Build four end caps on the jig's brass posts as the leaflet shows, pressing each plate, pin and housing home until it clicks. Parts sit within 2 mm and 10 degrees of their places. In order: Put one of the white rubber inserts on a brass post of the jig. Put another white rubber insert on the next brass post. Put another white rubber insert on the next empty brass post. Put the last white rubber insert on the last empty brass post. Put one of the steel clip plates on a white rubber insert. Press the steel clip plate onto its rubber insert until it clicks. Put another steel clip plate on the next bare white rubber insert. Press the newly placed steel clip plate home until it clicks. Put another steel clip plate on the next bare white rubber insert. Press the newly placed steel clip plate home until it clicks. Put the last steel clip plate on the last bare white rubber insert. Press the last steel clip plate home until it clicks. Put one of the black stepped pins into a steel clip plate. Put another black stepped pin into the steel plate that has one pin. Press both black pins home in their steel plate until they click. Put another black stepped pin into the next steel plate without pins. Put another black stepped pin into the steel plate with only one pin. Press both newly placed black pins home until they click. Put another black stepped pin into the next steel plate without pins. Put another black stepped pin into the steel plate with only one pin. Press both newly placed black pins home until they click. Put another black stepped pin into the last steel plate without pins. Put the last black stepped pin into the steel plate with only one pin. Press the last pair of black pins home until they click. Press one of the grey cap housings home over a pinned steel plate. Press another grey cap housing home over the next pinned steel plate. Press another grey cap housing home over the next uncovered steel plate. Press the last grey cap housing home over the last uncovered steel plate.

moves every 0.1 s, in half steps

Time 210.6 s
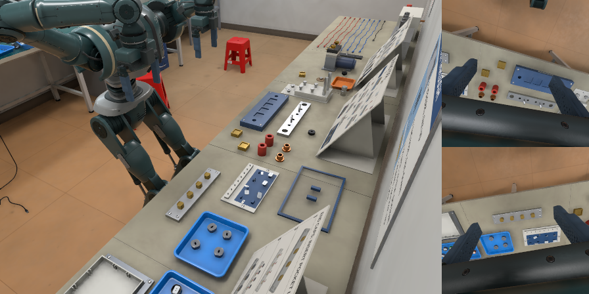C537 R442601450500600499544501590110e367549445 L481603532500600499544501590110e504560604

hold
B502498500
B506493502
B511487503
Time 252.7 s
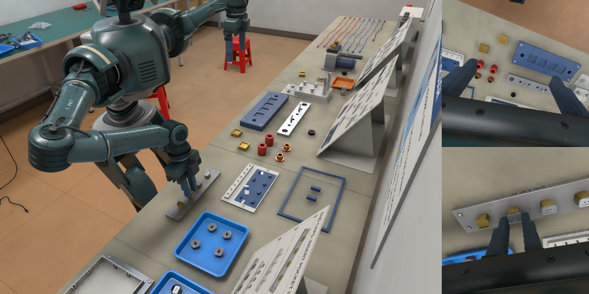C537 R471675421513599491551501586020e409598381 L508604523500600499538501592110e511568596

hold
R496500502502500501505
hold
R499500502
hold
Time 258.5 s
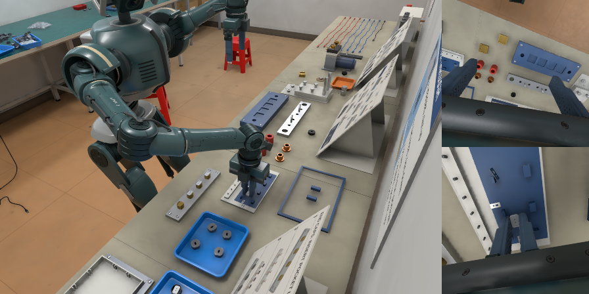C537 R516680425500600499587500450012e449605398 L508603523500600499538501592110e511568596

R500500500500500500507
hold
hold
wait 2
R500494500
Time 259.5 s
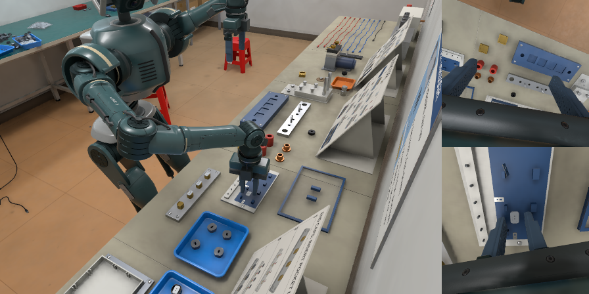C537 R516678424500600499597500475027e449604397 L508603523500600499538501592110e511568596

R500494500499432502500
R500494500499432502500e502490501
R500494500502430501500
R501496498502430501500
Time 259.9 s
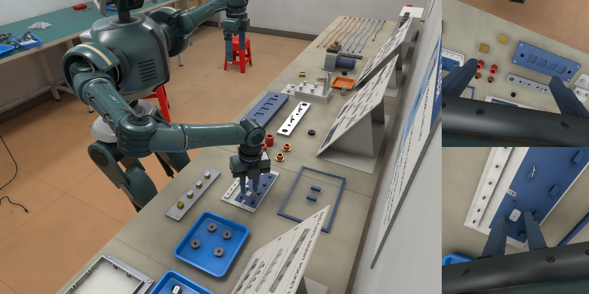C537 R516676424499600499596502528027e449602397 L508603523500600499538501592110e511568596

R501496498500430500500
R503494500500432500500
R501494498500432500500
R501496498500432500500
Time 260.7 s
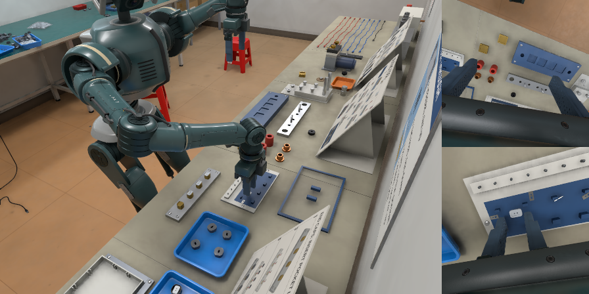C537 R516676424499600499550502586027e449602398 L508603523500600499538501592110e511568596

R500502500500500500500
hold
hold
R502514501500502500500
R502526501
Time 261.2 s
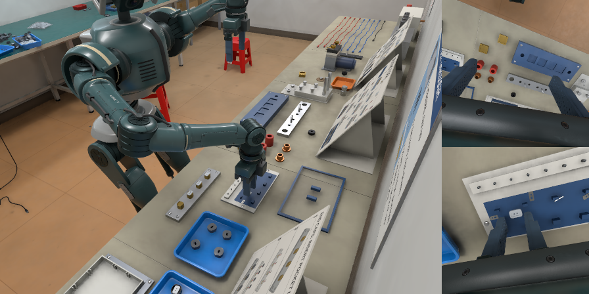C537 R516677424499600498551502586027e450602398 L508603523500600499538501592110e511568596

R502522501
R500512500
hold
hold
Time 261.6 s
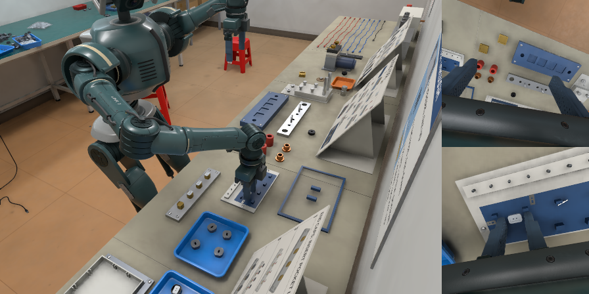C537 R516680424499600499551502586027e450604398 L508603523500600499538501592110e511568596

R502500501500500500497
hold
R500500500
R500500500500500500497
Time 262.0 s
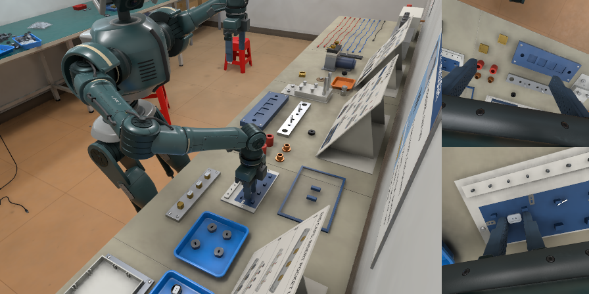C537 R517680424499600499551502586024e450604399 L508603523500600499538501592110e511568596

hold
R500500500500500500497
hold
hold
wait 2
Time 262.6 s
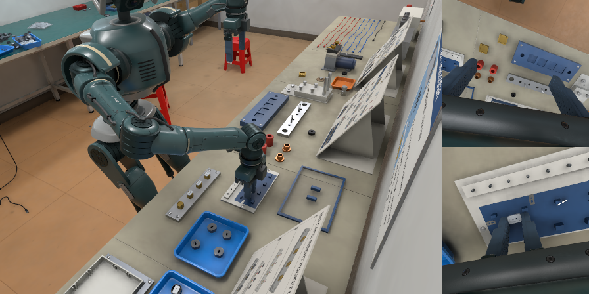C537 R517680424499600499551502586020e450604399 L508603523500600499538501592110e511568596

R500494500
R498486499
R491472498
R478460495498500499500
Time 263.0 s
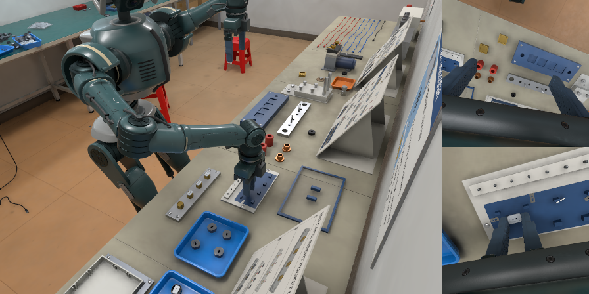C537 R515676424499600498551502586020e449603398 L508604523500600499538501592110e511568596

R448464484498500496500e453472463
R419476476498500493500e425472449
R401486471496500492500e403484447
R398492472495500493500e400492454
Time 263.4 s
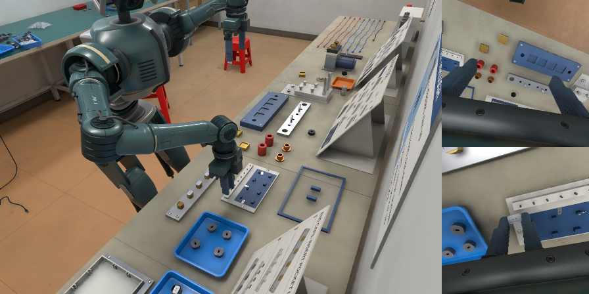C537 R497671419505600496551501586020e434597388 L508603523500600499538501592110e511568596

R398498472497500495500e398492463
R398500472497500495500
R400498470495500493500
R405500472495500493500
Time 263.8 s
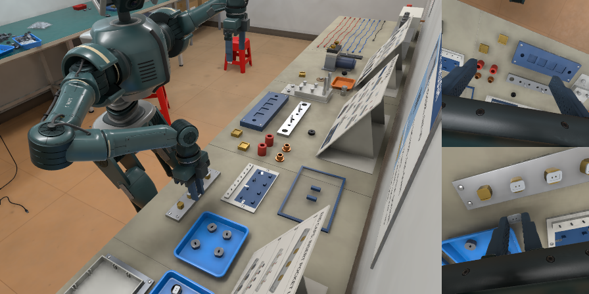C537 R475670413510599492551501586020e410596381 L508603523500600499538501592110e511568596

R426502479497500495500
R448504484
R472508492500500500500
R491512498
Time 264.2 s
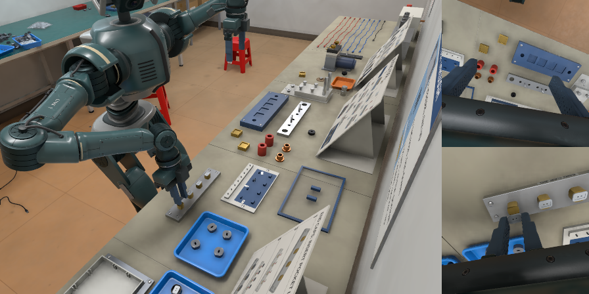C537 R465671410513599492551501586020e395597381 L508603523500600499538501592110e511568596

hold
hold
hold
R500506500
R500514500498498499500
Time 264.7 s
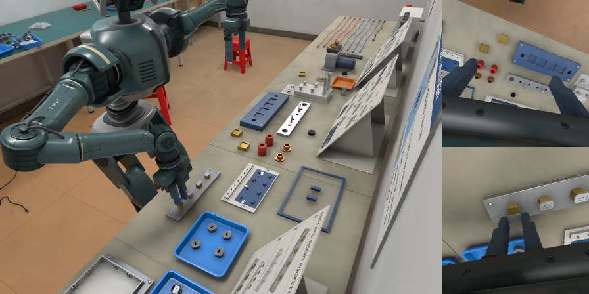C537 R465672410512599491551501586020e395597381 L508603523500600499538501592110e511568596

R500514500
R500510500
R497506500
R494504500
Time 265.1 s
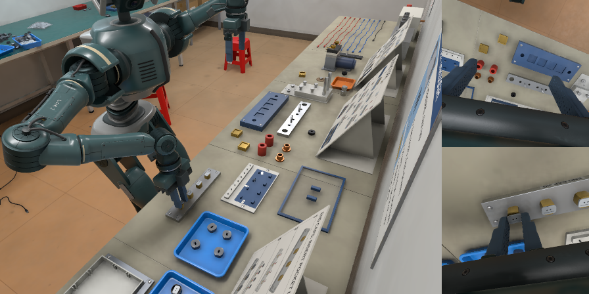C537 R465675410513599491550501587020e395598381 L508603523500600499538501592110e511568596

R496500502
R497500503
hold
R496500502
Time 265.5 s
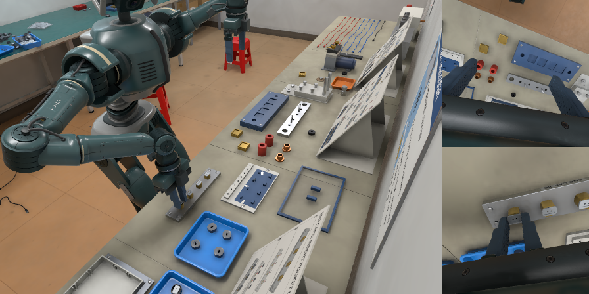C537 R465675410513599491550502587020e395598381 L508603523500600499538501592110e511568596

hold
hold
hold
R497500503500500503505
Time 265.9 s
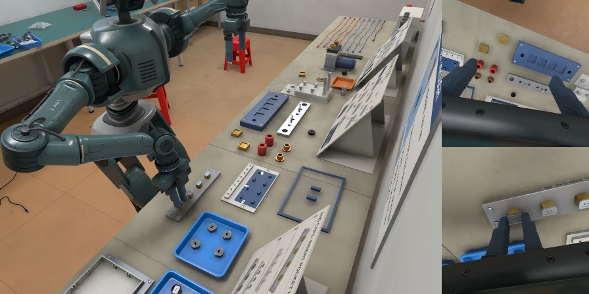C537 R465675410514599491550501587020e395598381 L508604523500600499538501592110e511568596

hold
hold
hold
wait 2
R500494500
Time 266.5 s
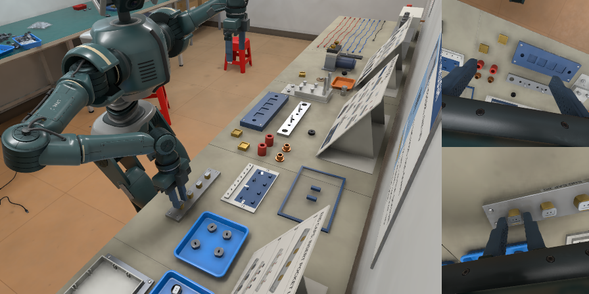C537 R464675411512599491550502587025e395598381 L508603523500600499538501592110e511568596

R503488500500500500496
R517482504
R536480510503500503500
R564486515505500504500
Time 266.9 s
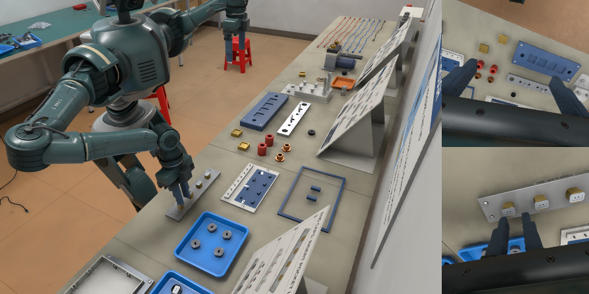C537 R468671412512599492550501587021e399597381 L508603523500600499538501592110e511568596

R587494521506500505500
R599498526508500506500e612496513
R599498526506500508500
R600500524506500505500
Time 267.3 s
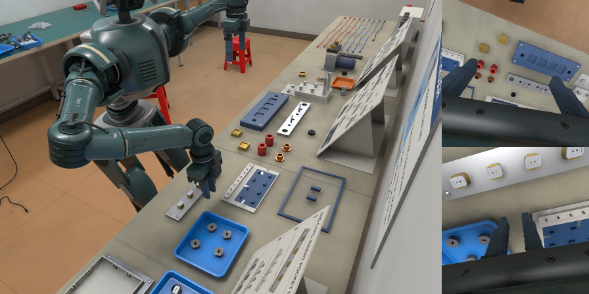C537 R489670416507600496550500587021e422597383 L508603523500600499538501592110e511568596

R600504524506500505500
R599506526506500505500
R593510524506500505500
R565522516
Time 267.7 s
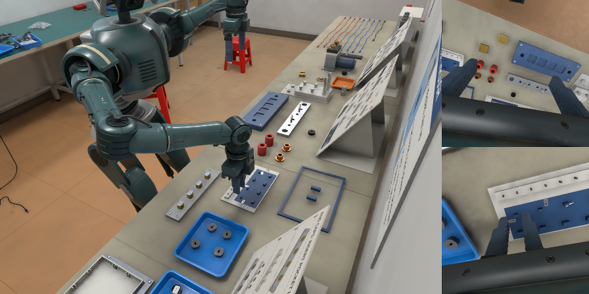C537 R510672422502600502550498586021e443599392 L508604523500600499538501592110e511568596

R536530507502500501500
R514524502
R504514501
R500506500
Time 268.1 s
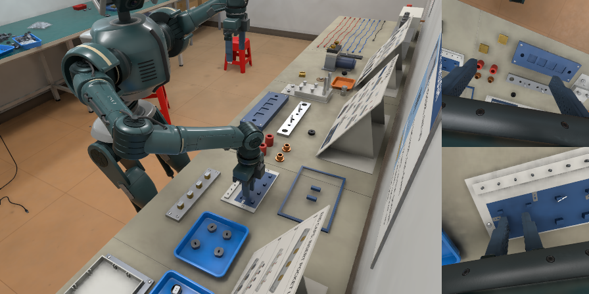C537 R515677423501600502550498586021e447602396 L508603523500600499538501592110e511568596

hold
hold
hold
R501508498
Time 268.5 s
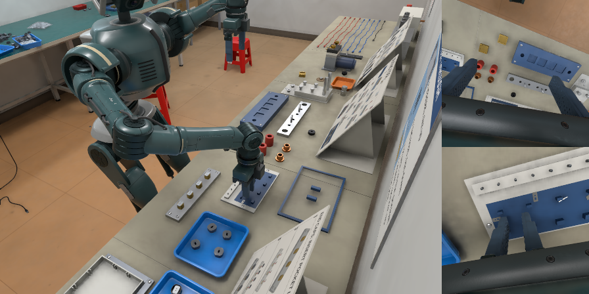C537 R515677423501600502550498586021e447602396 L508603523500600499538501592110e511568596

R500514497501498498500
R498514499
R500510500500500500500
R502506501
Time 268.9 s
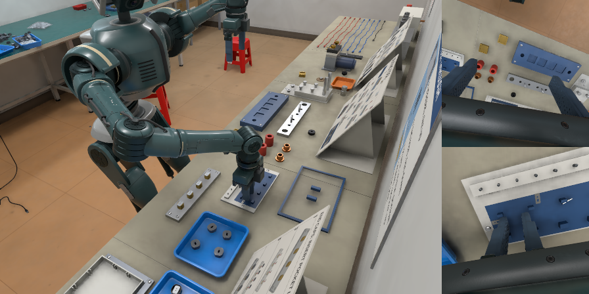C537 R515680423501600503550497587021e447604396 L508603523500600499538501592110e511568596

R500504500
hold
hold
R500502494500512500500
R498502487502522501500
